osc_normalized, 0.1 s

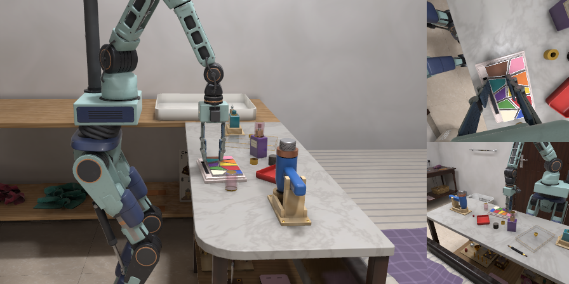R 361 -202 48, 0 0 -100, 100 6 0, 43. Base. Camera 229 -1731 537, 8 96 -28, 100 -8 2

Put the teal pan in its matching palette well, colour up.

[0.000, 0.000, 0.000, 0.000, 0.000, 0.000, 0.52, 0.000, 0.000, 0.000]
